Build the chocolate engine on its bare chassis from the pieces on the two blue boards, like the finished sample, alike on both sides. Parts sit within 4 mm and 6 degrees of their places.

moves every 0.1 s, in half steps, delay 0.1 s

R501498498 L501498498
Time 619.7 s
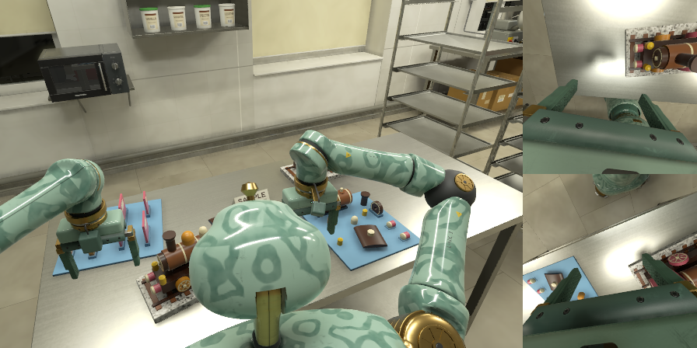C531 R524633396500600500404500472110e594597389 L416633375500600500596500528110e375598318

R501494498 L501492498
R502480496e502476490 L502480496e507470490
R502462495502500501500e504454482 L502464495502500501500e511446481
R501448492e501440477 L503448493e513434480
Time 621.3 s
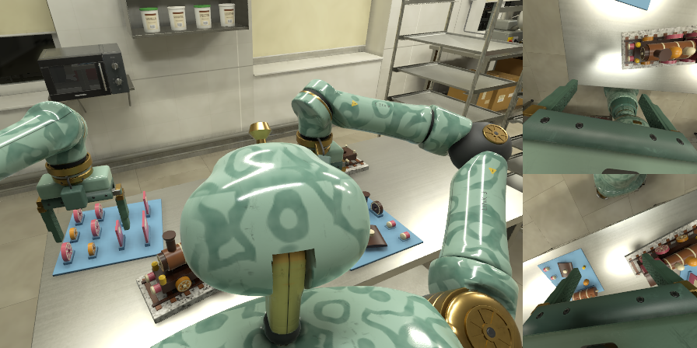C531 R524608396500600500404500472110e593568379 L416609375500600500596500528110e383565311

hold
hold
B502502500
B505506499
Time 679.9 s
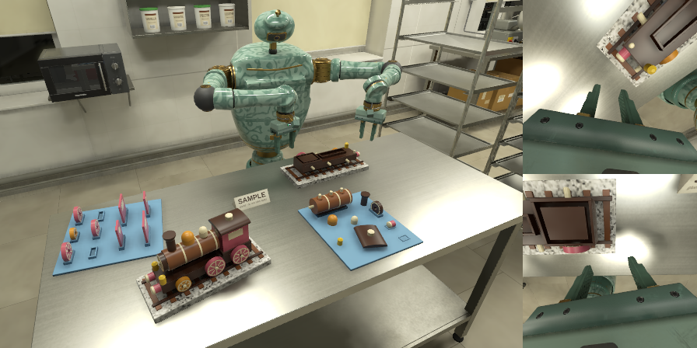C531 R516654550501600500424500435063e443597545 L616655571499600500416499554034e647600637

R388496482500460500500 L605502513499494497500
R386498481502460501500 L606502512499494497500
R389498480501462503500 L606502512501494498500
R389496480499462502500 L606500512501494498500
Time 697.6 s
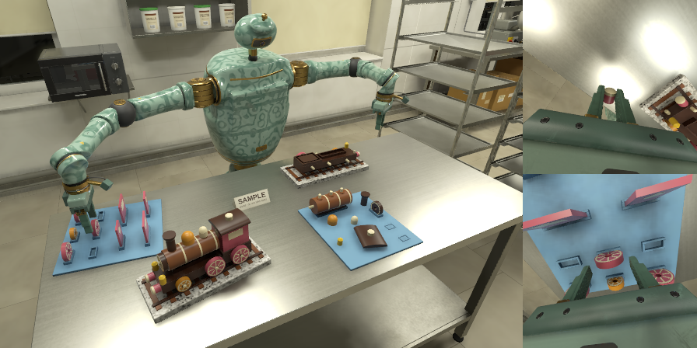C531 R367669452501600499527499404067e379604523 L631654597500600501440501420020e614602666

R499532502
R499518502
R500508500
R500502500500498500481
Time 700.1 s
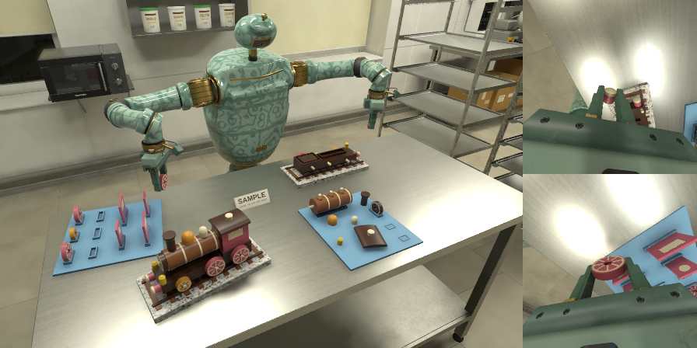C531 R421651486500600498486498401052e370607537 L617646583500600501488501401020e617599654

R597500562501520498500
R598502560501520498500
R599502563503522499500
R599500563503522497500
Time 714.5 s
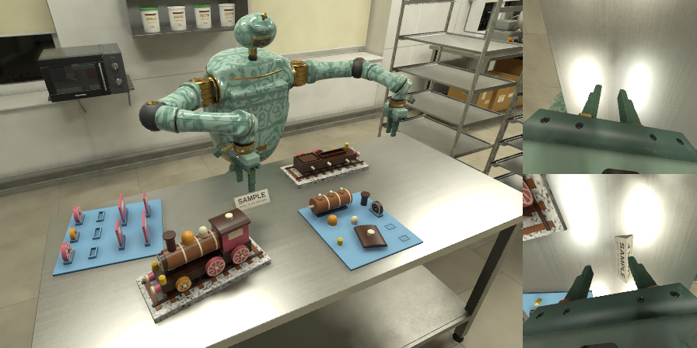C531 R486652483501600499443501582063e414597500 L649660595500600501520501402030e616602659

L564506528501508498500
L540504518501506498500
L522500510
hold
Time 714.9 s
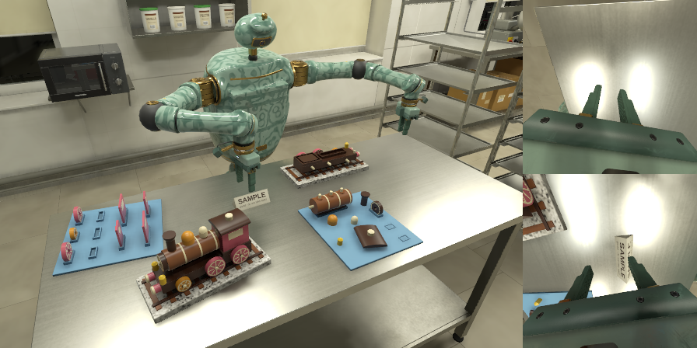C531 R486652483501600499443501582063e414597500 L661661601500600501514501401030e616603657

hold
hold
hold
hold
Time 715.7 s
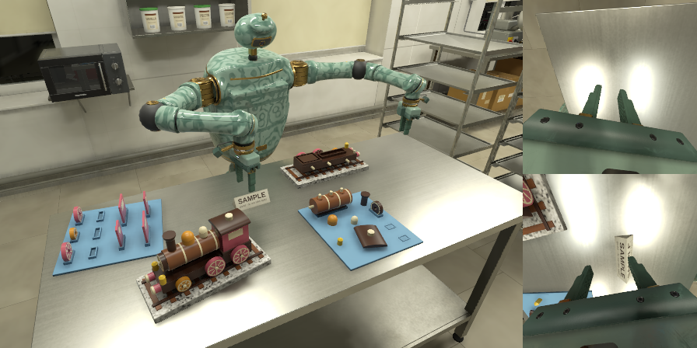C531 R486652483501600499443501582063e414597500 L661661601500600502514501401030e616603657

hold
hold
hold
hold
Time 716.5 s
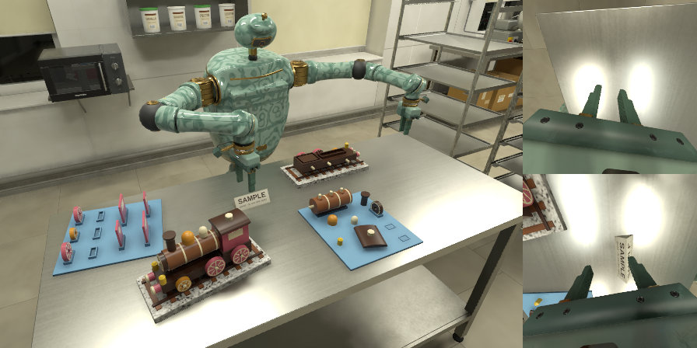C531 R486652483501600499443501582063e414597500 L661661601500600502514501401030e616603657

hold
hold
hold
hold
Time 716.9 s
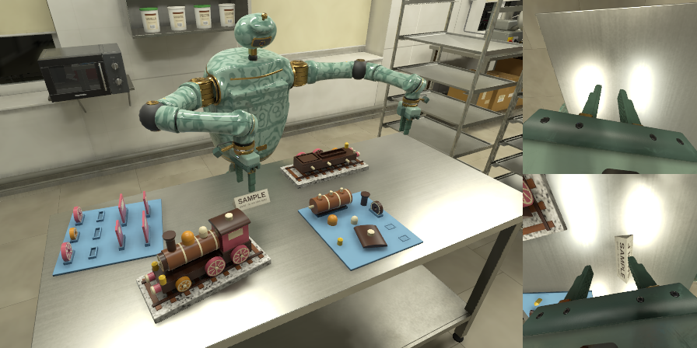C531 R486652483501600499443501582063e414597500 L661661601500600502514501401030e616603657

hold
hold
hold
hold
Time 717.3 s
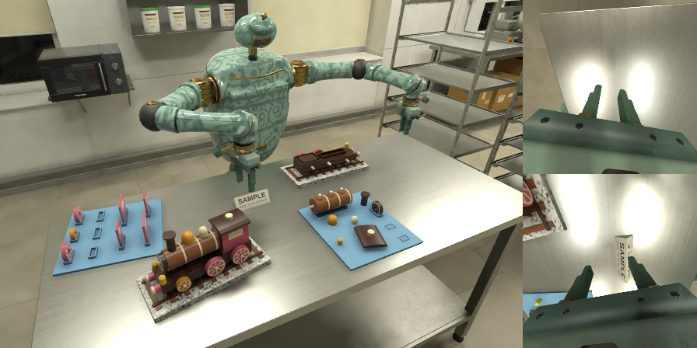C531 R486652483501600499443501582063e414597500 L661661601500600502514501401030e616603657

hold
hold
hold
hold
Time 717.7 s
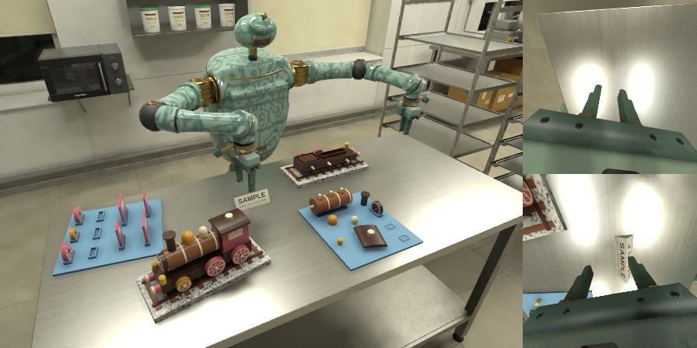C531 R486652483501600499443501582063e414597500 L661661601500600502514501401030e616603657

hold
hold
hold
hold
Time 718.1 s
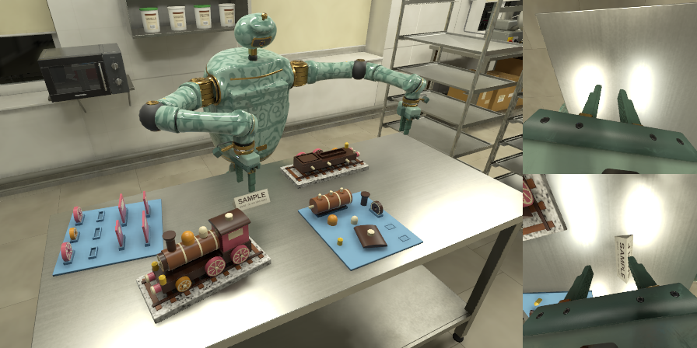C531 R486652483501600499443501582063e414597500 L661661601500600502514501401030e616603657

hold
hold
hold
hold
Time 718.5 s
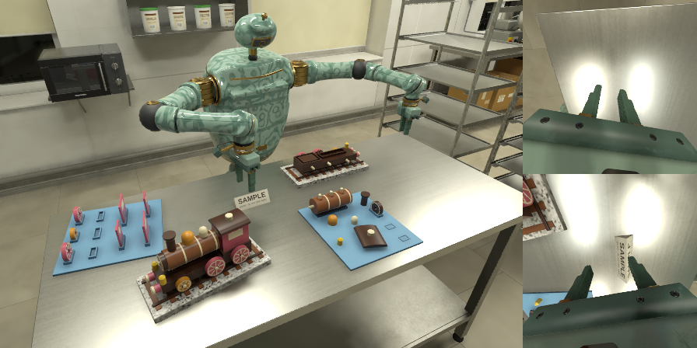C531 R486652483501600499443501582063e414597500 L661661601500600502514501401030e616603657

hold
hold
hold
hold
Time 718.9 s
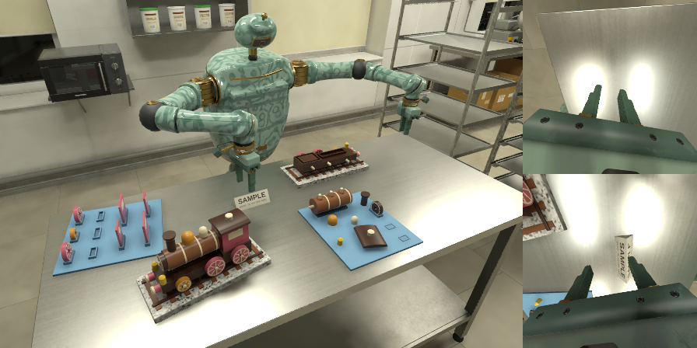C531 R486652483501600499443501582063e414597500 L661661601500600502514501401030e616603657

hold
hold
hold
hold
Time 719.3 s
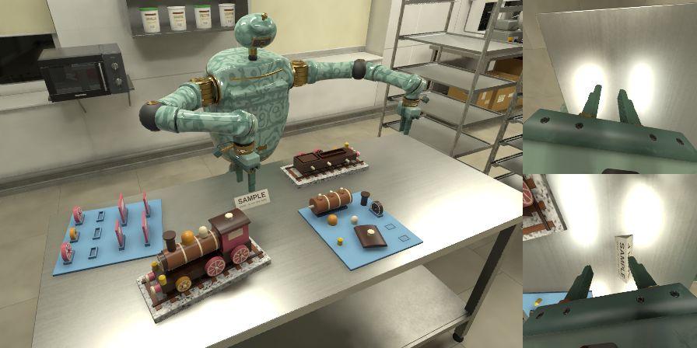C531 R486652483501600499443501582063e414597500 L661661601500600502514501401030e616603657

hold
hold
hold
hold
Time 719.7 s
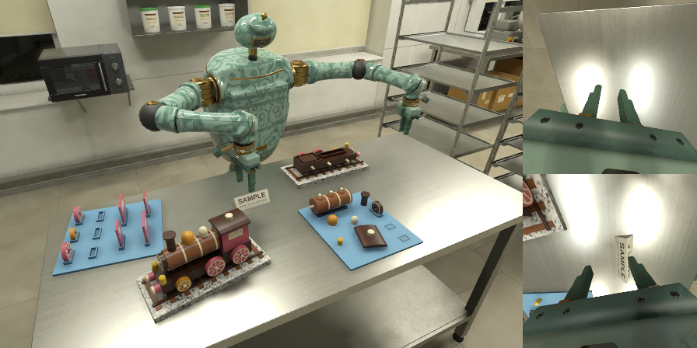C531 R486652483501600499443501582063e414597500 L661661601500600502514501401030e616603657

hold
hold
hold
hold
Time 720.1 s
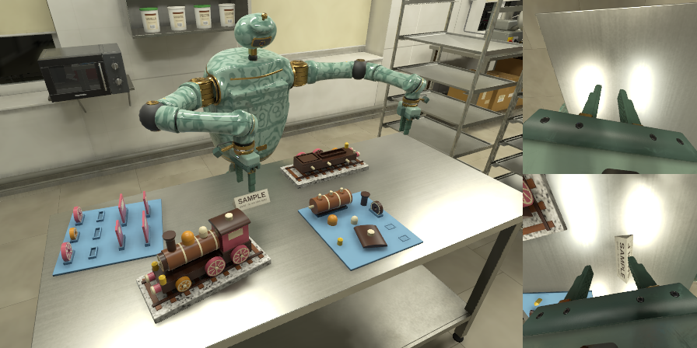C531 R486652483501600499443501582063e414597500 L661661601500600502514501401030e616603657

hold
hold
hold
hold
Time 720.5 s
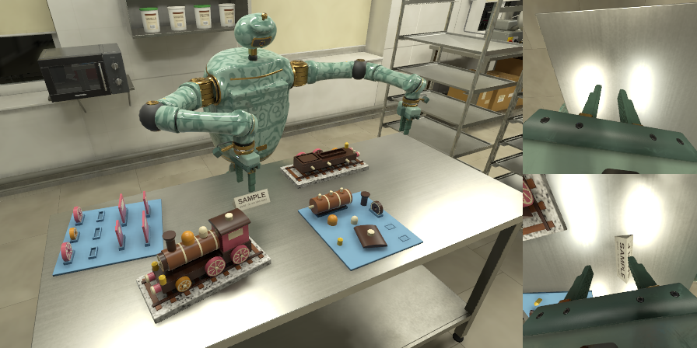C531 R486652483501600499443501582063e414597500 L661661601500600502514501401030e616603657

hold
hold
hold
hold
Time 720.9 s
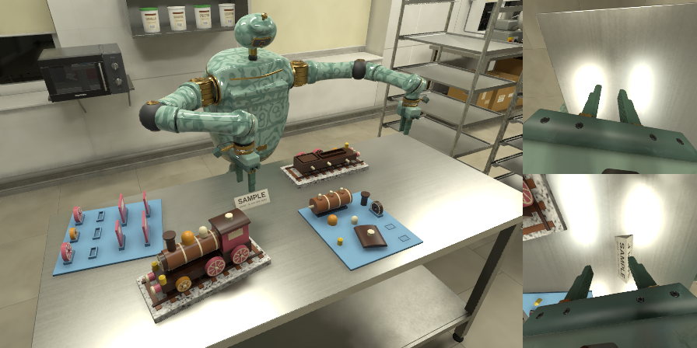C531 R486652483501600499443501582063e414597500 L661661601500600502514501401030e616603657

hold
hold
B500500496
B500499488
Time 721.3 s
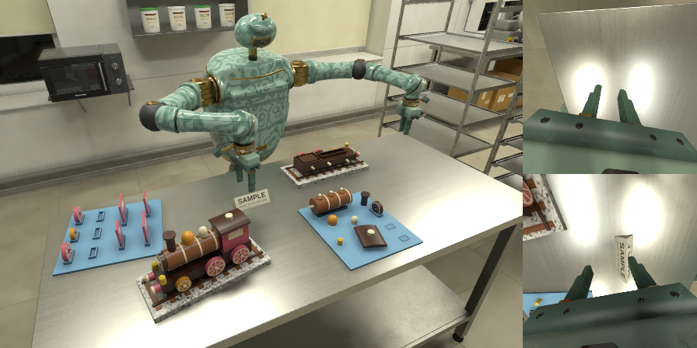C531 R486652483501600499443501582063e414597500 L661661601500600502514501401030e617603656

B501499478
L498498499 B501498468
B501498460
B501498452
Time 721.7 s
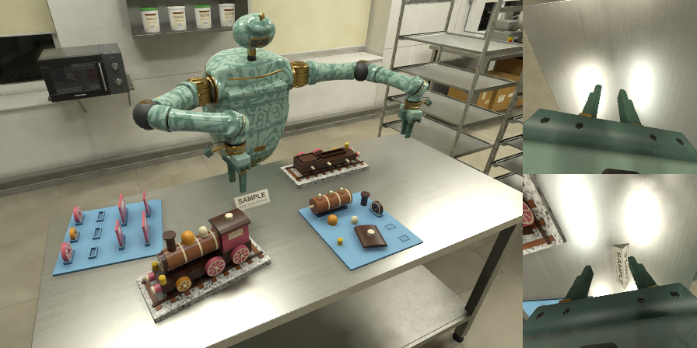C531 R475652482501600499450501586063e402597505 L659661586500600501507501400030e618603643

B501497444
B501497437
B501496431
B501496426
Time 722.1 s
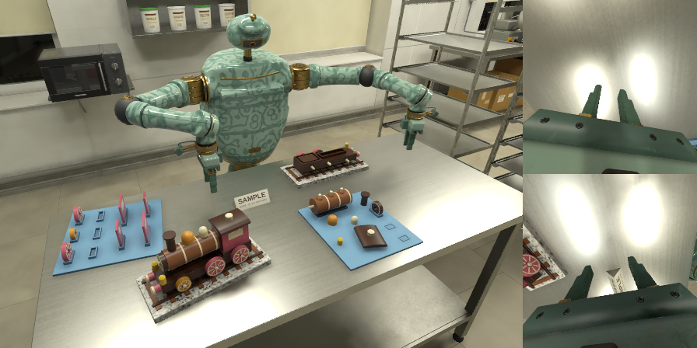C531 R449652484501600499465501594063e381597520 L648661555501600501490501401030e618603616

B501496423
B502496419
B502496417
B501496417
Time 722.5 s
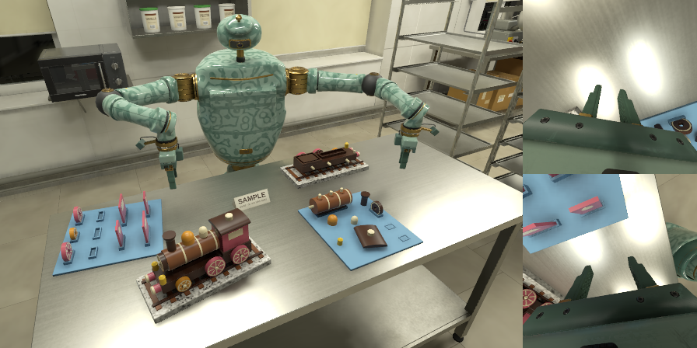C531 R416652493501600499488501599063e358597544 L626661516501600501467501406030e611603582

B501496417
B502496420
B502496423
B501496427
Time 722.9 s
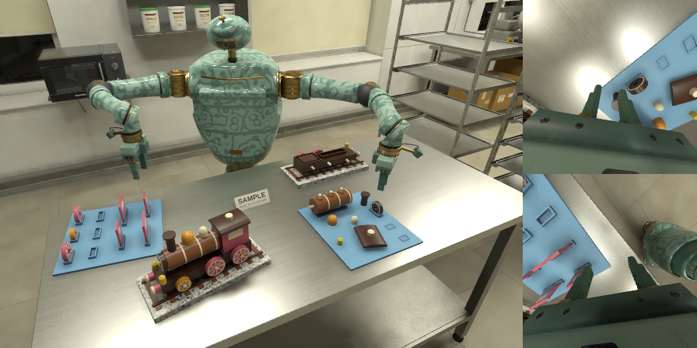C531 R385652510501600498512501599063e340597573 L594661482501600501445502416030e595603550

B501496432
B501497437
B501497445
R502500501502500501500 B501497453
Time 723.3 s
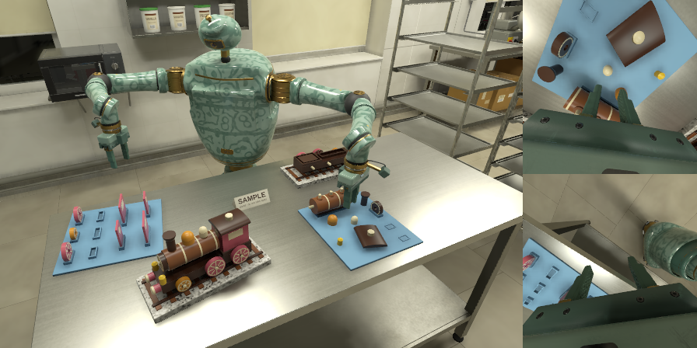C531 R362652529500600498532501595063e332597599 L562661460502600501430502429030e578603528

B501498461
B501499470
B501499479
B500499489
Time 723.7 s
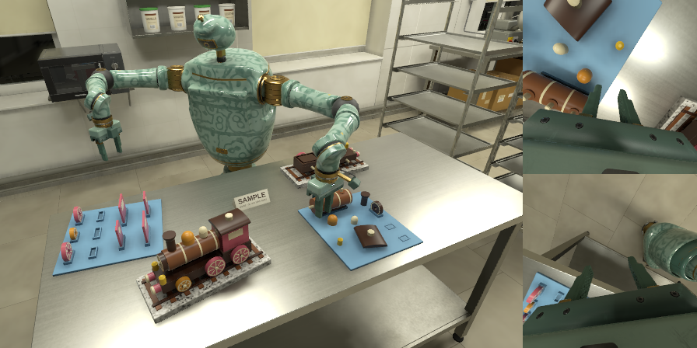C531 R352653541500600499542501591063e330597612 L544661451502600500423502437030e568603518

hold
hold
hold
hold
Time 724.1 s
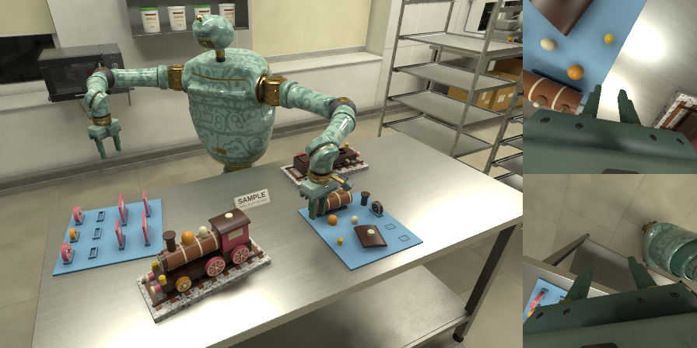C531 R351652543500600499543501590063e330597613 L542661451502600500422501438030e567603518

hold
R499498502
hold
hold
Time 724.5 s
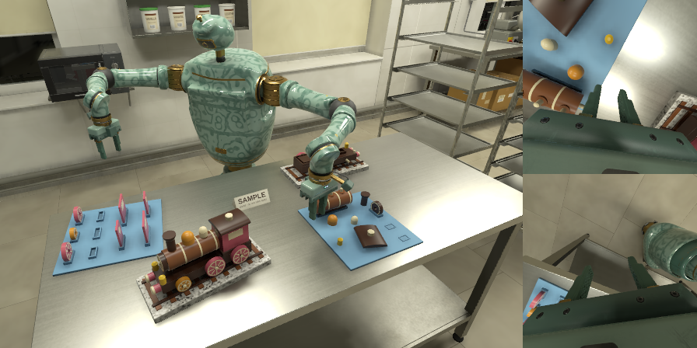C531 R351652543500600499543501590063e330597613 L542661451502600500422501438030e567603518

hold
hold
hold
hold
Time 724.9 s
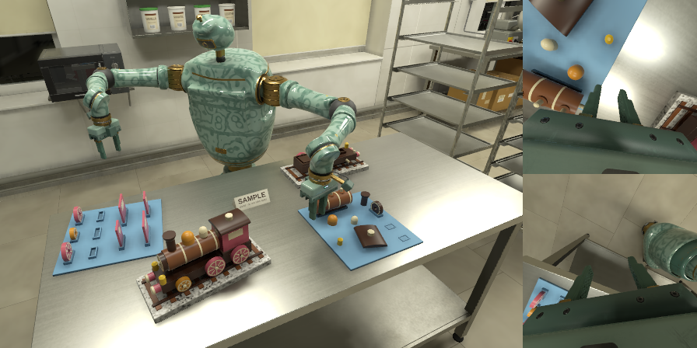C531 R351652543500600499543501590063e330597613 L542661451502600500422501438030e567603518

L506502496
L515504491
L528510482500498500500
L541514472
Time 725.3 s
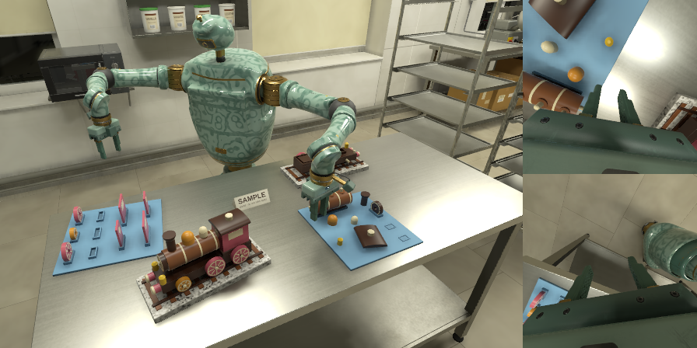C531 R351652543500600499543501590063e330597613 L544662449501600501422501438030e566603517

L551520463
L558524458
L552528462
L539528471498498499500
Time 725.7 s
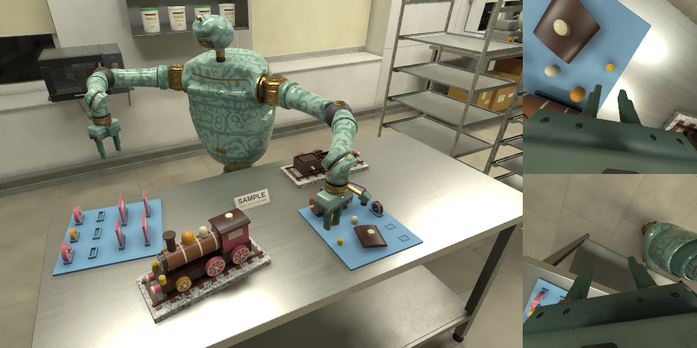C531 R351652543500600499543501590063e330597613 L555667441501600501423502437030e560606512

L522524484
L510518493
L503510497
hold
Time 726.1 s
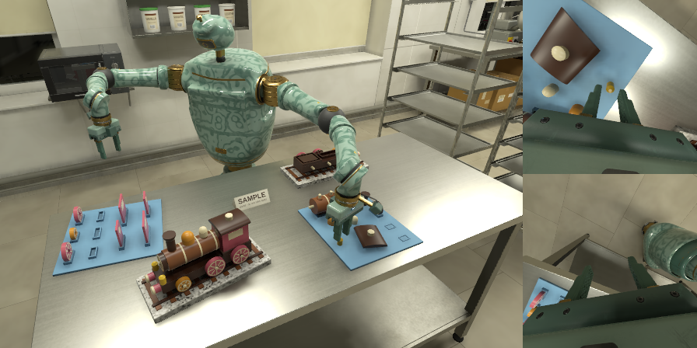C531 R351652543500600499543501590063e330597613 L559671438502600501423502436030e557608510

hold
hold
hold
hold
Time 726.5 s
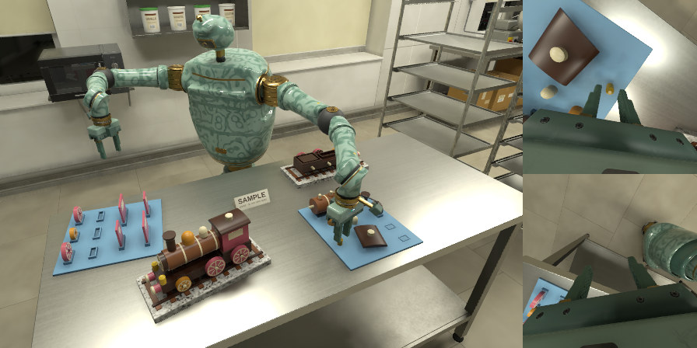C531 R351652543500600499543501590063e330597613 L559672438502600501423502436030e557608510

hold
hold
hold
hold
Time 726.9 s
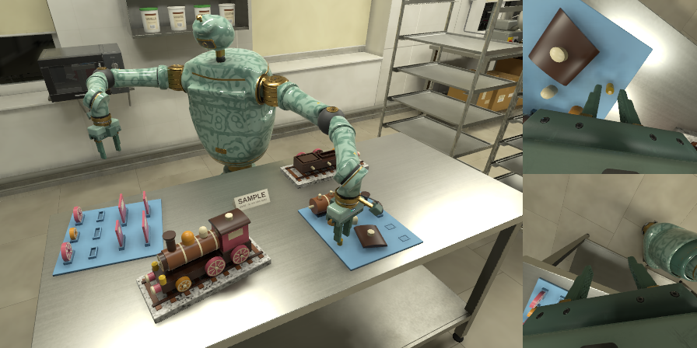C531 R351652543500600499543501590063e330597613 L559672438502600501423502436030e557608510

hold
hold
hold
hold
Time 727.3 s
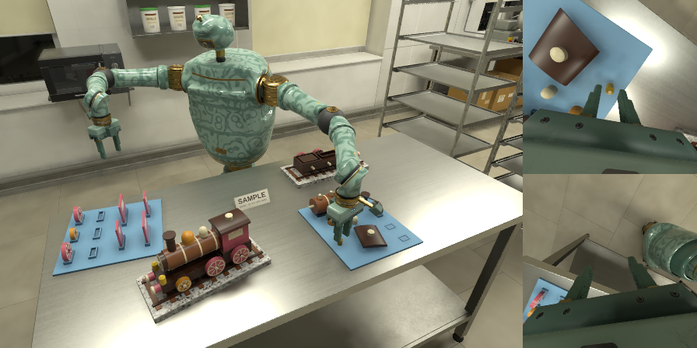C531 R351652543500600499543501590063e330597613 L559672438502600501423502436030e557608510

hold
hold
hold
hold
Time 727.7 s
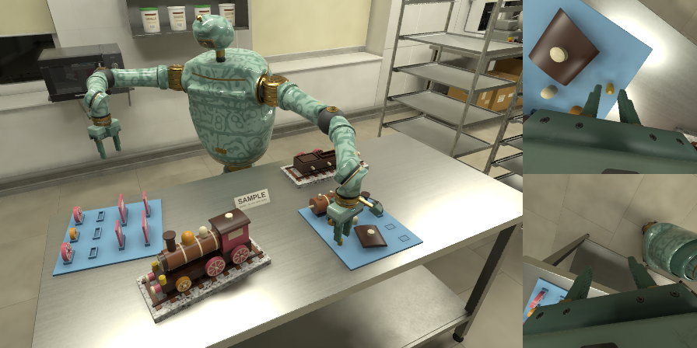C531 R351652543500600499543501590063e330597613 L559672438502600501423502436030e557608510

hold
hold
hold
hold
